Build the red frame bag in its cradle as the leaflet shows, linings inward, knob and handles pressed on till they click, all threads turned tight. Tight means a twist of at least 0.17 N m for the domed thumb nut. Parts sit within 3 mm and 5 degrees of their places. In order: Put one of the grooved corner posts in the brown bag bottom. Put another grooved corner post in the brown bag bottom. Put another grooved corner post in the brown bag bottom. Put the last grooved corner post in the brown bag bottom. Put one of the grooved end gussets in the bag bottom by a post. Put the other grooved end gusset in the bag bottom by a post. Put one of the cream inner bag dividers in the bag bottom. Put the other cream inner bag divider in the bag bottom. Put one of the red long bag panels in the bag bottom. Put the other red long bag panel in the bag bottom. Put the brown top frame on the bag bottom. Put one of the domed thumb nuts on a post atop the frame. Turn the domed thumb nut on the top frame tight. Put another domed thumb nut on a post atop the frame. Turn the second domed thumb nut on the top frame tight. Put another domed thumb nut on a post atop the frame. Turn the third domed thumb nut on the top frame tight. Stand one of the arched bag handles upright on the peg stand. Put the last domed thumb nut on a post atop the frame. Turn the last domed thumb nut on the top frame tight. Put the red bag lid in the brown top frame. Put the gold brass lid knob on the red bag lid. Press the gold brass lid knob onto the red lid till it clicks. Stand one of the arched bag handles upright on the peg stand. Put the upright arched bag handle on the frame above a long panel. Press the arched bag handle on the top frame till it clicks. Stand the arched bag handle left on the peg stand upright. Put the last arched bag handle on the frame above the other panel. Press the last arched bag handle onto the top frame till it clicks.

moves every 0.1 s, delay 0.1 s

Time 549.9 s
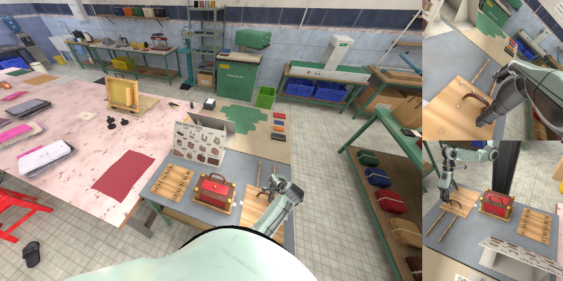C546 R587701344500600500531500595114t521490648i529622650m508623650r487549580e521667258 E523546

Rm500502500
hold
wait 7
R500501500t500503501i501503499
R500508500500501500500t500509501i501500499m500496500
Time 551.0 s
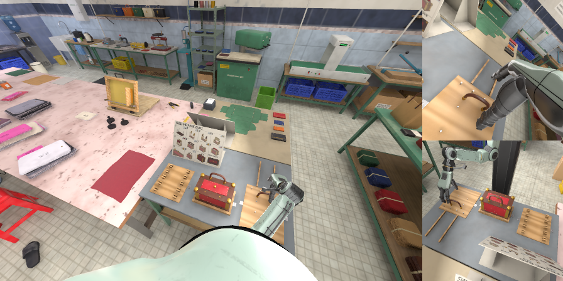C546 R588701344501600500531500595115t519487647i530620651m508626650r487549580e521667258 E523546

R499514500t500512501i501496499m500493500
R499516500500501500500t500513501i500494499m500490500
R500514500t500511500i500494498m500489500
R500512499t500511500i500494499m500489500
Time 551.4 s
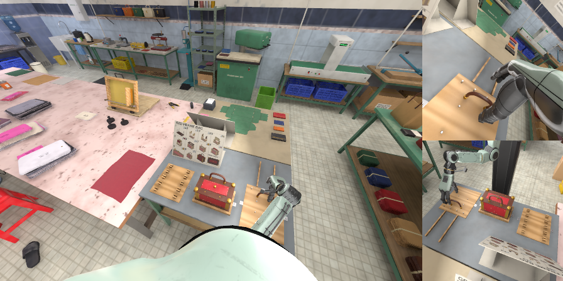C546 R587707344500600500533500595093t519502649i531612650m508616650r487549580e520668257 E523546

R500509499t500511500i500492500m500489500
Rt500511500i500491500m500489500
R499501500t500511500i500489500m500489500
Rt500509500i500489500m500489500
